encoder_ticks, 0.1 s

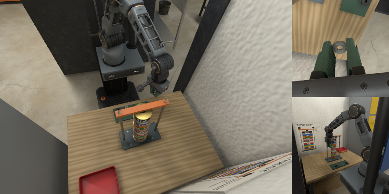R joints -18 21 101 0 58 83, 487 136 252, -1 0 -100, -91 -42 1, 21. Torso joints 486. Base. Camera 852 -89 807, -52 25 -82, 33 94 8
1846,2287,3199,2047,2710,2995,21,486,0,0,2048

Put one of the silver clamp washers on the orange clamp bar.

1854,2298,3079,2044,2817,2914,0,486,0,0,2048
